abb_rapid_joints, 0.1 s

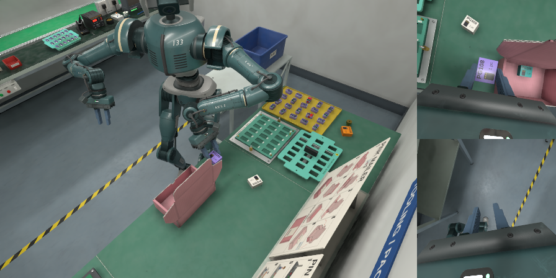R joints 45 63 -47 135 61 -93 53, 388 -237 969, 34 4 -94, 14 -99 1, 30. L joints 87 53 -101 120 60 -99 132, 423 291 935, 21 44 -87, 90 -44 -1, 41. Torso joints 419. Base. Camera 1033 512 1755, -63 -24 -74, -30 95 -6
T_ROB_R: MoveAbsJ [45.4,62.6,-47.1,135.1,61.1,-93.1,52.8], vmax, fine, tool0;
T_ROB_R: g_MoveTo 29.9;
T_ROB_L: MoveAbsJ [86.6,53.1,-101.3,120.0,59.9,-98.9,132.3], vmax, fine, tool0;
T_ROB_L: g_MoveTo 41.1;
Set_torso [419.0];
Set_base [0.0,0.0,0.0];

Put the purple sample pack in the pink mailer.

T_ROB_R: MoveAbsJ [45.4,62.6,-47.1,135.1,61.2,-93.0,52.7], vmax, fine, tool0;
T_ROB_L: MoveAbsJ [85.0,42.5,-98.9,110.3,62.4,-99.7,133.7], vmax, fine, tool0;
T_ROB_L: g_MoveTo 39.3;
Set_base [0.0,0.1,0.0];
